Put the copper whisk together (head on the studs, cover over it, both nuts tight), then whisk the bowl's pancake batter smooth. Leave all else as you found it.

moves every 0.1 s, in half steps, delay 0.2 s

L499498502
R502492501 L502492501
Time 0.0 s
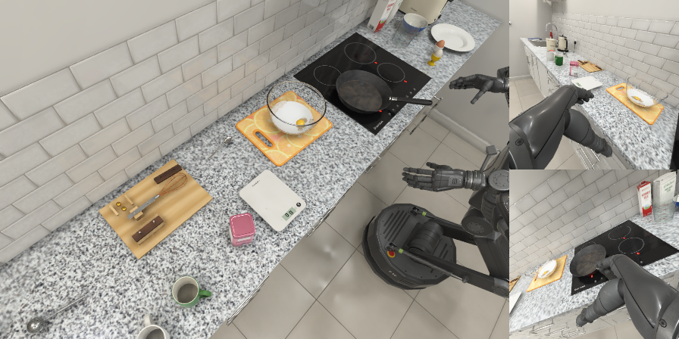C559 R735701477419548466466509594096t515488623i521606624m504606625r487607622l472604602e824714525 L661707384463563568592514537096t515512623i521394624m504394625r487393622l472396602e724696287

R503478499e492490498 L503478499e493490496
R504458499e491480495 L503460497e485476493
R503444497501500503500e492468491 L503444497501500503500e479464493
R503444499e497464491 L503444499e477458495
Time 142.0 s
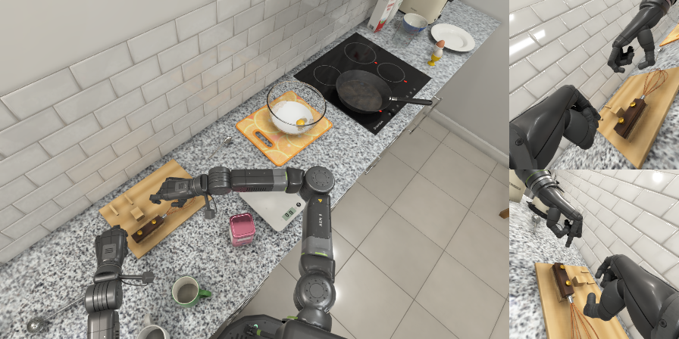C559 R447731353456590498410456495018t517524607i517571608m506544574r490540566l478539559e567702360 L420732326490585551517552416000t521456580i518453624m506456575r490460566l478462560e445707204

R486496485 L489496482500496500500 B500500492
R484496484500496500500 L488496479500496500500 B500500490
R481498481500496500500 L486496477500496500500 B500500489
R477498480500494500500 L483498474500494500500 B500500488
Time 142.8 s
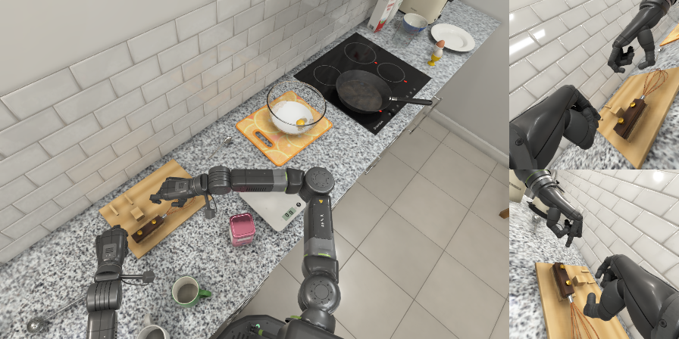C559 R447731353457590497410457495018t517524607i517571608m506544574r490540566l478539559e567703360 L420732326490585551517552416000t521456580i518453624m506456575r490460566l478462560e441707203

R467498471500492500500 L474498462502492501500 B500500482
R466498468500492500500 L475498461502492501500e488496465 B500500481
R462498467500492500500 L471498459500492500500 B500500480
R460496466500490500500 L470496457500490500500 B500500479
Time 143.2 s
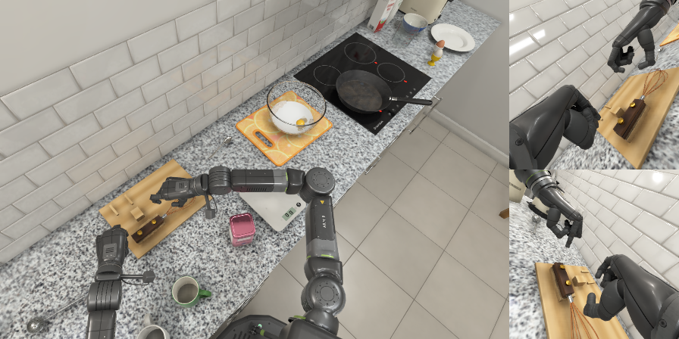C559 R447731353456590497410456495018t517524607i517571608m506544574r490540566l478539559e567703359 L420732326490585552517553417000t521456580i518453624m506456575r490460566l478462560e437707203

R459496464500490500500 L468496456500490500500 B500500478
R459498464500490500500 L468498454500490500500 B500500477
R457498463502490501500 L468498454500490500500 B500500477
R455498463502490501500 L467498452500490500500 B500500476
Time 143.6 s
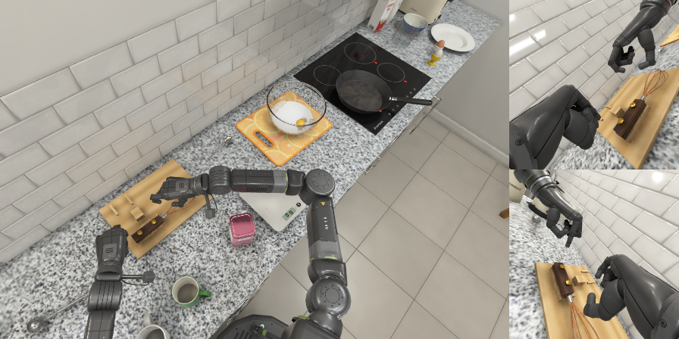C559 R447731353457590497410457495018t517524607i517571608m506544574r490540566l478539559e567703358 L420732326490585551517552417000t521456580i518453624m506456575r490460566l478462560e434707202

R454496460500490500500 L465496451500490500500 B500500476
R454498460500490500500e448498498 L466496449500490500500 B500500475
R452498460500490500500e453500498 L466498449500490500500 B500500475
R454496460499490502500e451500497 L464498449500490500500 B500500475
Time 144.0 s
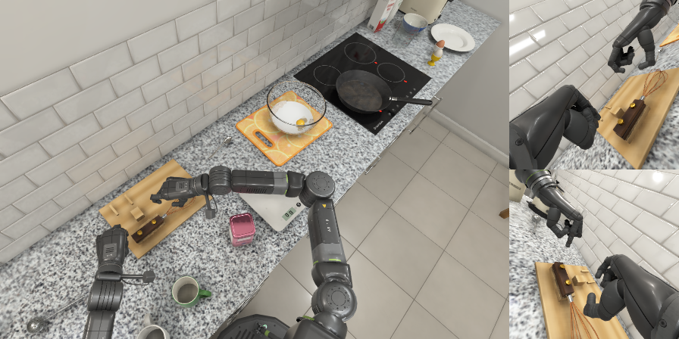C559 R447731353457590498410457495018t517524607i517571608m506544574r490540566l478539559e567704356 L420732326490585551517552417000t521456580i518453624m506456575r490460566l478462560e430708202

R452496460499488502500e449502496 L464500449500488500500 B500500475
R452496460502488501500 L463498451500488500500 B500500475
R452498460500490500500 L463498451500488500500 B500500474
R452496460500490500500 L462496448500490500500 B500500474
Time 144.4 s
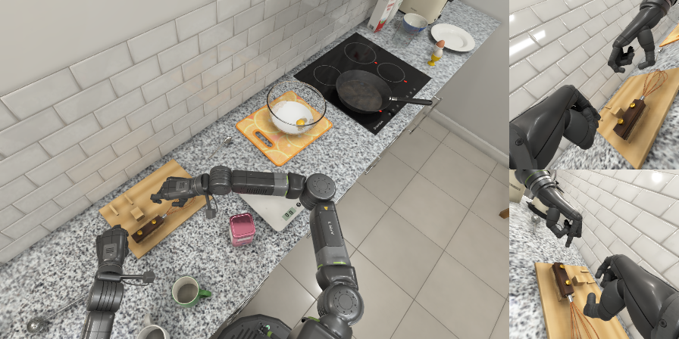C559 R447731353456590497410456495018t517524607i517571608m506544574r490540566l478539559e567704354 L420732326490585551517552417000t521456580i518453624m506456575r490460566l478462560e426710202

R452498460500490500500 L464498449500490500500e489496455 B500500474
R452498460502488501500 L465498451500490500500 B500500476
R454498460500490500500 L465498451500490500500 B500500476
R455496463500490500500 L465496451500490500500 B500500476
